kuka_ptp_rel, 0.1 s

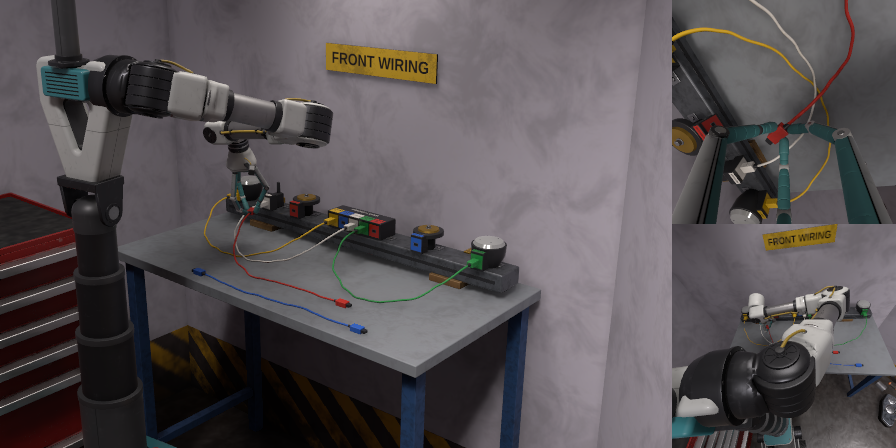R joints 71 38 -97 118 53 -77 -33, 534 -61 123, 24 5 -97, -47 88 -7, 16, tips 0 -18 199, 10 7 198, -11 7 198. Torso joints 527. Base. Camera -1344 -1517 885, 81 50 -32, 52 -85 0

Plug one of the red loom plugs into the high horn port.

PTP_REL {A1 0.13, A2 -0.08, A3 0.39, A4 -1.36, A5 0.29, A6 -0.60, A7 2.64}
GRIP(0.3)
